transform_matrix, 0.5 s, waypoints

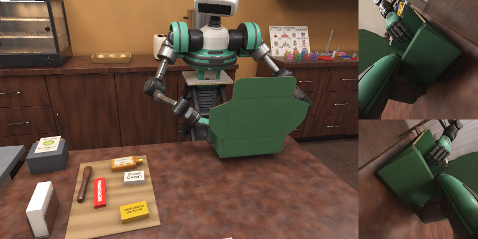R 563 -126 800, 40 23 -88, -10 97 21, 4, tips 17 38 123, 21 57 124, 4 57 125, -13 57 121, -29 59 110. L 570 137 799, 39 -23 -89, 10 97 -20, 6, tips 19 -37 124, 21 -57 124, 4 -58 124, -12 -58 122, -27 -70 109. Base. Camera 1377 -445 1331, -88 17 -44, 18 98 2
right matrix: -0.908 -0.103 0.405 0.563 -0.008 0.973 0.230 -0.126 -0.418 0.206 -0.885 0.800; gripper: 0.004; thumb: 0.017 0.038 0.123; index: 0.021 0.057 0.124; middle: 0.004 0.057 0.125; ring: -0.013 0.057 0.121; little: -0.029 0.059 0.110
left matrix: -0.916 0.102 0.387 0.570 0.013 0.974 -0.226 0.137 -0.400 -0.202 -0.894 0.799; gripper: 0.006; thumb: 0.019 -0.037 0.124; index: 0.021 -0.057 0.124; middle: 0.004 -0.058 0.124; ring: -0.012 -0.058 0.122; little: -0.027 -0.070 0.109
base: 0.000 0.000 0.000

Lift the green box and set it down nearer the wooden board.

right matrix: -0.912 -0.102 0.399 0.564 -0.001 0.969 0.245 -0.125 -0.411 0.224 -0.884 0.800; gripper: 0.000; thumb: 0.020 0.069 0.107; index: 0.020 0.045 0.119; middle: 0.004 0.052 0.123; ring: -0.012 0.052 0.119; little: -0.028 0.057 0.109
left matrix: -0.915 0.106 0.389 0.571 0.014 0.972 -0.233 0.135 -0.403 -0.208 -0.891 0.797; gripper: 0.000; thumb: 0.019 -0.051 0.119; index: 0.021 -0.054 0.123; middle: 0.004 -0.057 0.123; ring: -0.013 -0.056 0.120; little: -0.027 -0.071 0.109
base: 0.068 -0.027 -0.002
